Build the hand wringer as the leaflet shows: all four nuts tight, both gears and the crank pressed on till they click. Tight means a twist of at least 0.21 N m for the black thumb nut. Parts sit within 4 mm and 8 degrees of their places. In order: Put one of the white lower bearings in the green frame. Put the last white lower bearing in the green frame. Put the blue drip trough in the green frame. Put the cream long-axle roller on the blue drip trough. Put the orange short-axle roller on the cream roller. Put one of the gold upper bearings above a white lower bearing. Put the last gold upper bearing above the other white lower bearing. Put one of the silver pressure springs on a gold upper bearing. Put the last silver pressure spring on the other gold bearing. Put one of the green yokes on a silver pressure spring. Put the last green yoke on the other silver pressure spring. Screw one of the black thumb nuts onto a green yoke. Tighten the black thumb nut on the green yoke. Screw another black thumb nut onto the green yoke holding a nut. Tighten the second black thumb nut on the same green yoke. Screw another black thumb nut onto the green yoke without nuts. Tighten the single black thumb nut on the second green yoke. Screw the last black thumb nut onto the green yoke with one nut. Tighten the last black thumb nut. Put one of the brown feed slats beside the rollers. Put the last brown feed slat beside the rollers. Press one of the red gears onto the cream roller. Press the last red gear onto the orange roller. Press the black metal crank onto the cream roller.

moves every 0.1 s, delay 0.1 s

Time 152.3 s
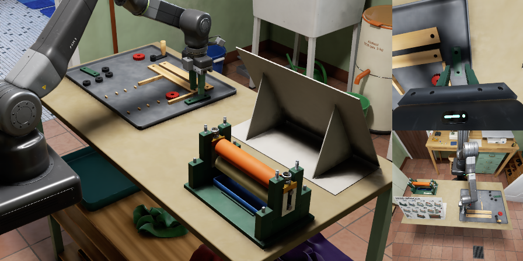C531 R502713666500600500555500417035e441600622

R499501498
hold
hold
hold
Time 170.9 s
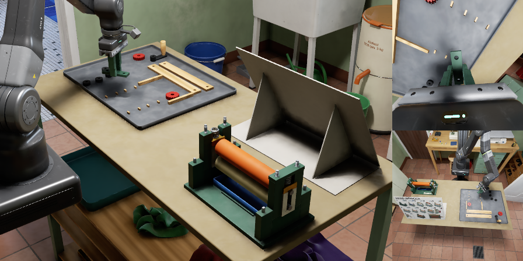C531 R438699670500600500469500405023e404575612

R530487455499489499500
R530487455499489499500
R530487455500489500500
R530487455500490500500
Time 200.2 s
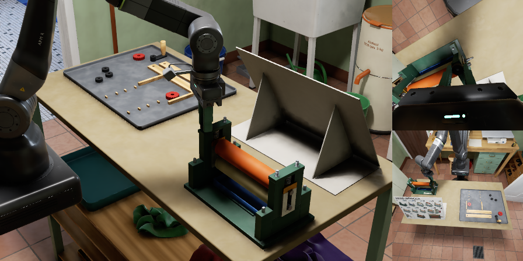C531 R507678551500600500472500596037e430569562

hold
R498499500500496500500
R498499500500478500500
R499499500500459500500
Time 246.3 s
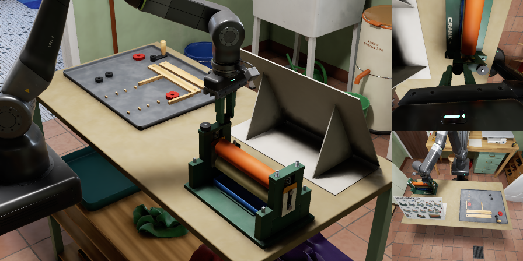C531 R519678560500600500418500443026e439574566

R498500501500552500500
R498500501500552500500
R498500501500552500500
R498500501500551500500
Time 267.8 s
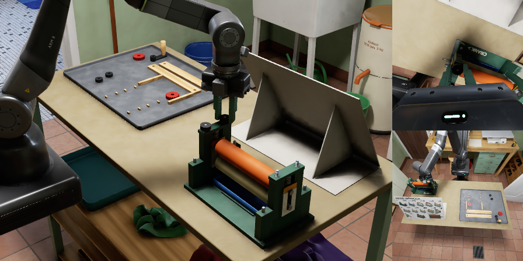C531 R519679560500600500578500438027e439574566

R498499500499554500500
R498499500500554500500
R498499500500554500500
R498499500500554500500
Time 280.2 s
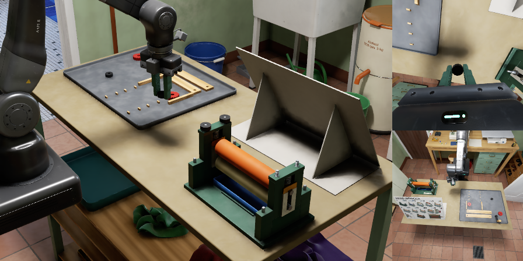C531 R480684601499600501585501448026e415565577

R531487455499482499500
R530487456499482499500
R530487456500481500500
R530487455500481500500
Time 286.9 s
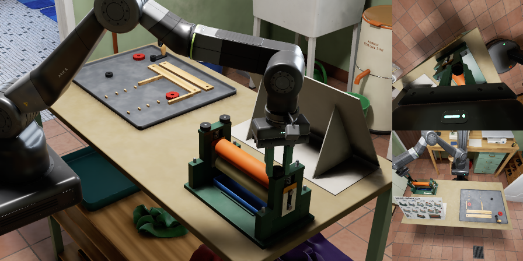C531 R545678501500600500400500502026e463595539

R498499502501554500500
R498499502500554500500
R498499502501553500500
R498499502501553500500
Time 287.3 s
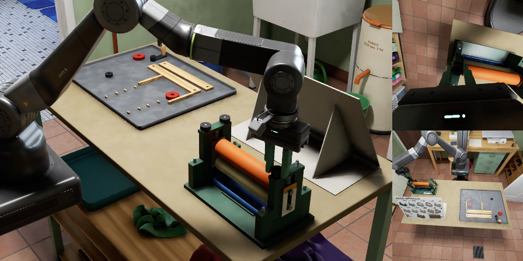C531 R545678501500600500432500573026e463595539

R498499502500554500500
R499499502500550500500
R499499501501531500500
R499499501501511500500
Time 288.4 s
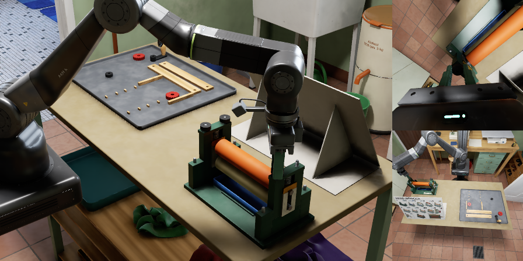C531 R545678501500600500504500600026e463595539

hold
hold
hold
R498499500500496500500
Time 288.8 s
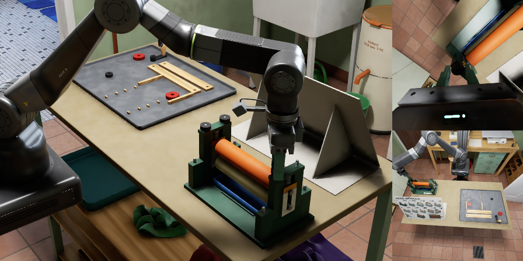C531 R545678501500600500504500600035e463595539

R498499500500478500500
R498499500500459500500
R499499500500450500500
R499499500501449500500
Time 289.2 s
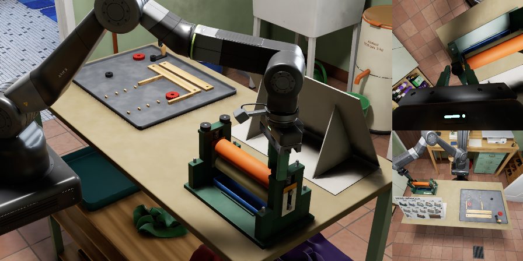C531 R545678501500600500454500589035e463595539

R498499500501449500500
R498498500500448499500
R499498501500448499500
R499499501500448500500
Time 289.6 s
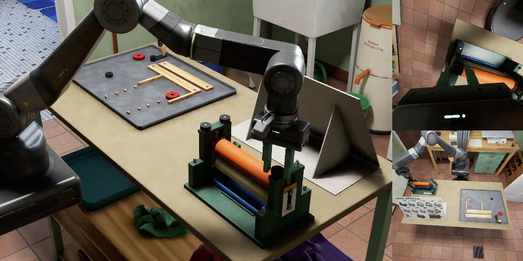C531 R545678501500600500405500531035e463595539

R499499500500448500500
R498499500500449500500
R498498500500449500500
R499499500500448500500
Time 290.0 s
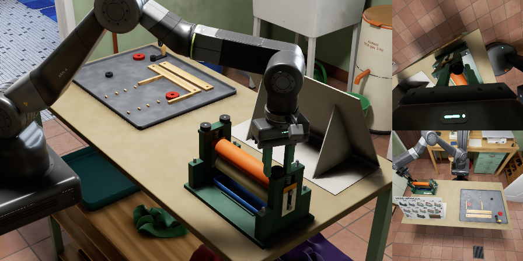C531 R545678501500600500411500455035e463595539

R499499500500448500500
R498499500500449500500
R498498500500449500500
R498499500500448500500
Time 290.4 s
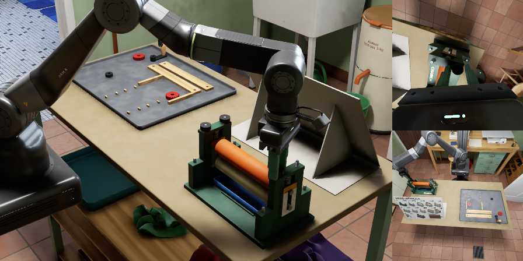C531 R545678501500600500468500405035e463595539

R499499501500448500500
R499499501501449500500
R499499500501449500500
R498499499500448499500
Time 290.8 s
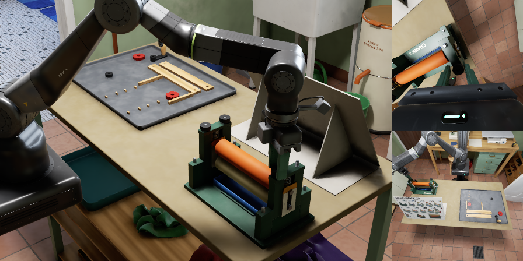C531 R545678501499600501544501410035e463596539

R498498500500448499500
R498498501500448500500
R499499501500448500500
R499499500500449499500
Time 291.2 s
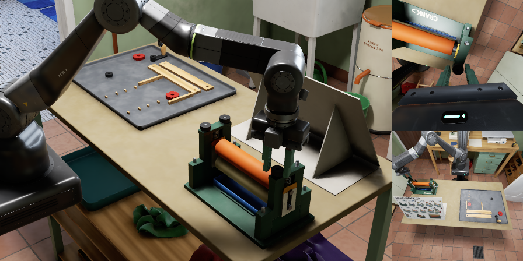C531 R545678501499600501595501467035e463595539

R499499500500449499500
R498499500500448500500
R499499500500448500500
R499498500500449499500
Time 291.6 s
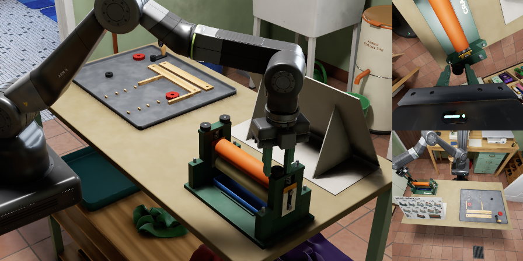C531 R545678501499600500590500543035e463595539

R498498500500449499500
R498499501500452500500
R499499501500470500500
R499499500500489500500
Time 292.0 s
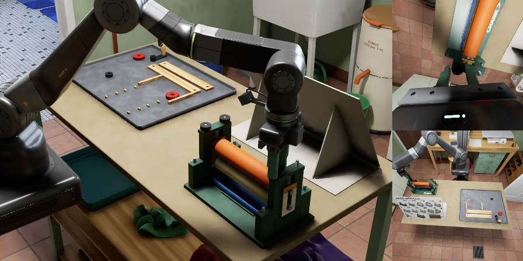C531 R545678501500600500546500589035e463595539

hold
R498499500500500500465
hold
hold
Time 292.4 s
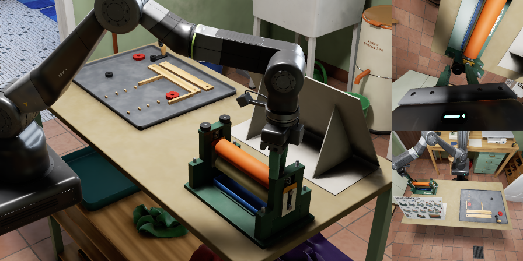C531 R545678501499600500545500589027e463595539

hold
R499499501500504499500
R499499501500522499500
R499499501500541500500
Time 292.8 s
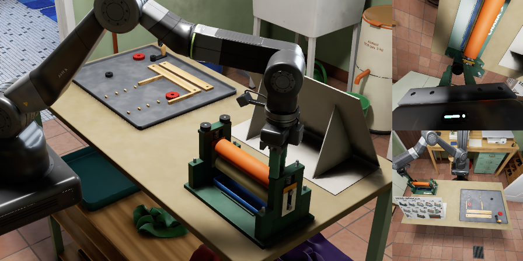C531 R545678501500600500557500582026e463595539

R499499500500550500500
R499499500500552500500
R499499500500552500500
R499499500500551500500
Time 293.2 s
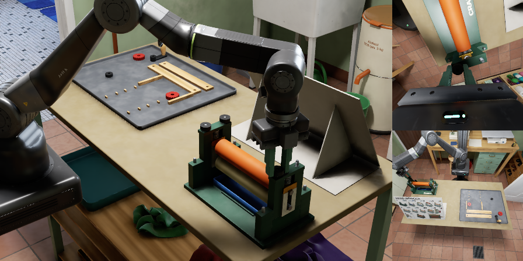C531 R545678501500600500598500520026e463595539

R499499500500551500500
R498499500500552500500
R498499500500552500500
R498499500500552501500
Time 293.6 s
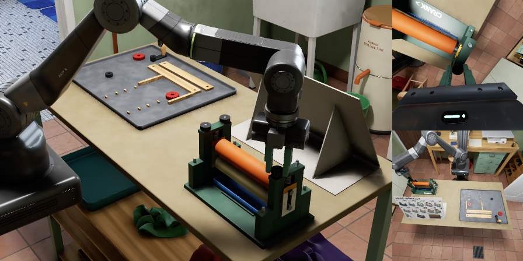C531 R545678501500600500578500437026e463595539

R498499500500552501500
R498499501500551500500
R498499501500551500500
R498499501500552501500
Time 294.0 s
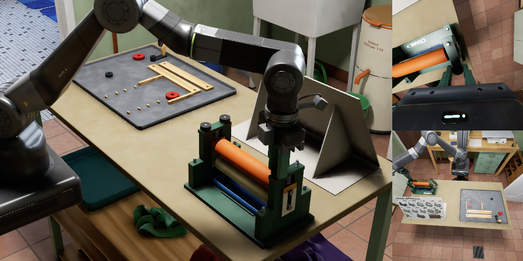C531 R545678501500600500521500402026e463595539

R498499501500552501500
R498499501500552500500
R498499501500551500500
R498499501500551500500
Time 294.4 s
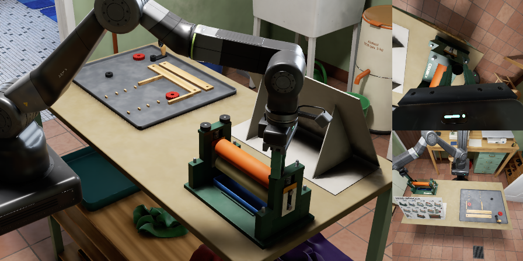C531 R545678501500600500446500416026e463595539

R498499501500552500500
R498499501500552500500
R498499501500552500500
R498499501500552500500
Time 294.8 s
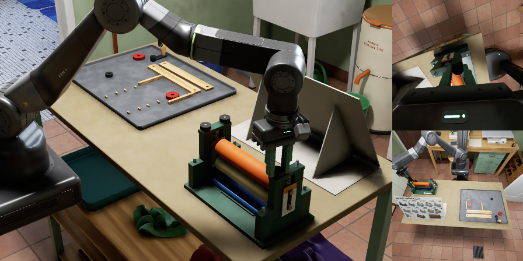C531 R545678501500600500402500478026e463595539

R498499501500551500500
R498499502500551500500
R498499502500552500500
R499499502500552500500
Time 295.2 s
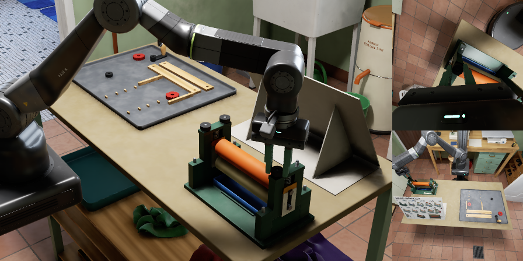C531 R545678501500600500415500553026e463595539

R499499501500551500500
R499499501501551500500
R499499501501552500500
R499499501500549500500
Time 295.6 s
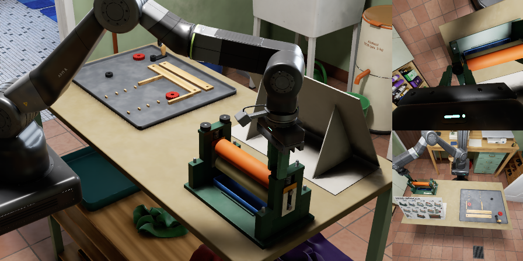C531 R545678501500600500477500597026e463595539

R499499501500530500500
hold
R499499501500502500500
hold
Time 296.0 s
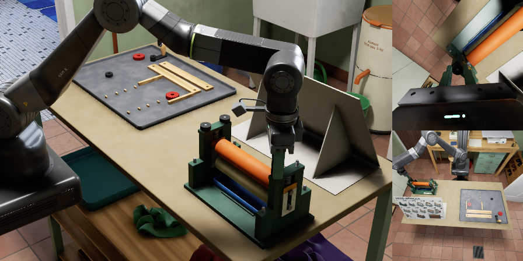C531 R545678501500600500504500600026e463595539

hold
R499499501501499500510
R499499501501499500509
hold
hold
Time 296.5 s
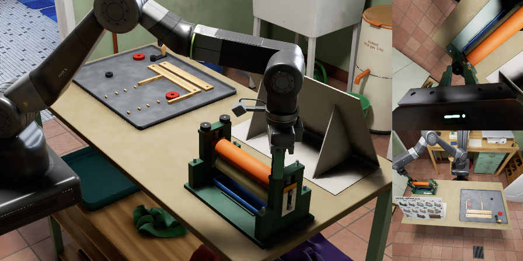C531 R545678501500600500503500600026e463595539

hold
hold
R498499500500497500500
R498499500500479500500
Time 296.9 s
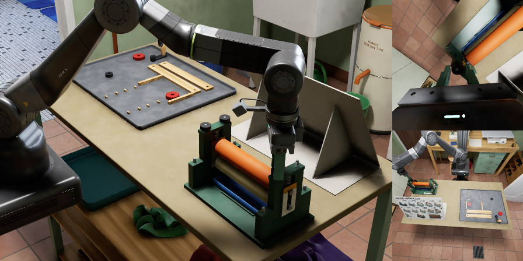C531 R545678501500600500503500600035e463595539

R499499500500459500500
R499499500500450500500
R499499500500448500500
R498499500500448499500
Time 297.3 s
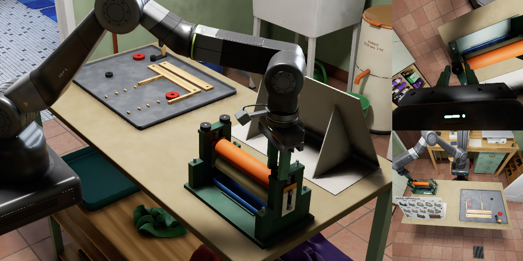C531 R545678501500600500446500584035e464596539

R498499501500449499500
R498498500500449500500
R499499500500448500500
R499499500500448500500
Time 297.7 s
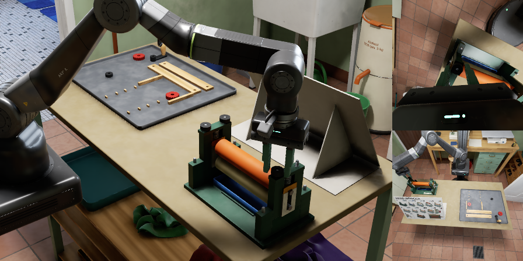C531 R545678501500600500402500522035e463595539

R498499501500448500500
R498499501500448500500
R499499500500449500500
R499499500500449500500
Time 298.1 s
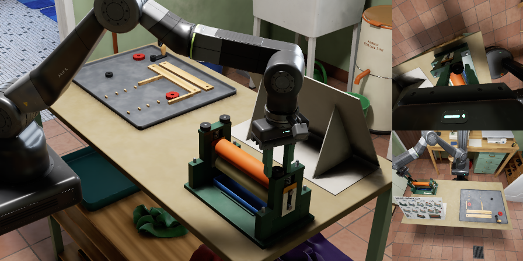C531 R545678501500600500416500446035e463595539

R498499500500448500500
R498499500500448500500
R498499500500449500500
R499499500500449500500
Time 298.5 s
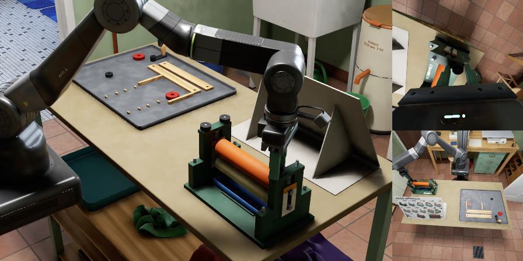C531 R545678501500600500478500403035e463595539

R499499500500448500500
R499499500500448500500
R498499501500448500500
R498499501500449500500
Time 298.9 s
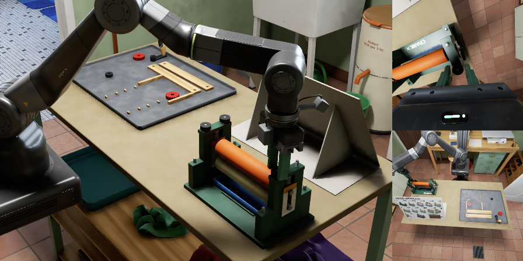C531 R545678501500600500553500415035e463595539

R499498500500449500500
R499499500500448500500
R498499500501448499500
R498499500501448499500
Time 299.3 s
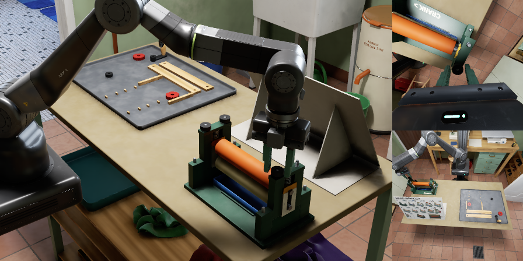C531 R545678501499600500597501477035e463595539

R498498500500449500500
R499499501499449500500
R499499501500448499500
R499499500500448499500
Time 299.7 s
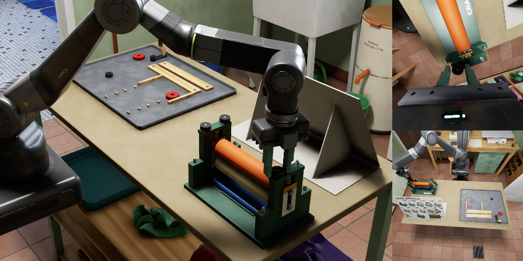C531 R545678501500600500586500552035e463595539

R498499499500452500500
R498499500500470500500
hold
hold
